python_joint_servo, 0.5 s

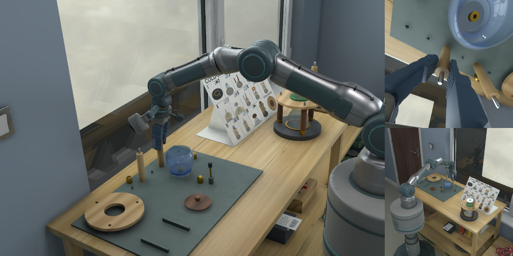R joints -6 63 54 2 55 -10, 796 90 102, 14 4 -99, -26 97 0, 22. Torso joints 205. Base. Camera -190 1222 946, 52 -72 -46, -82 -57 -4
arm.servo_j([-0.110, 1.094, 0.938, 0.029, 0.964, -0.170])
arm.gripper.move(0.022)
torso.move(0.205)
base.move(0.000, 0.000, 0.000)

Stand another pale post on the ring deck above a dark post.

arm.servo_j([-0.065, 0.963, 1.029, 0.036, 1.004, -0.217])
arm.gripper.move(0.000)
